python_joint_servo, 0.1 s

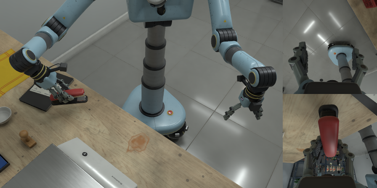R joints 25 49 84 77 -110 96, 448 -439 88, 0 48 -88, -100 0 0, 34. L joints 51 0 61 0 -111 0, 614 241 50, 0 0 -100, 0 -100 0, 104. Torso joints 493. Camera 1126 -226 854, -64 8 -76, 12 99 0
right.servo_j([0.444, 0.851, 1.457, 1.351, -1.917, 1.671])
right.gripper.move(0.034)
left.servo_j([0.888, 0.001, 1.066, 0.002, -1.932, 0.000])
left.gripper.move(0.104)
torso.move(0.493)

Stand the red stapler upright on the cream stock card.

right.servo_j([0.335, 1.002, 1.441, 1.489, -1.878, 1.529])
right.gripper.move(0.019)
left.servo_j([0.887, 0.001, 1.067, 0.001, -1.932, -0.001])
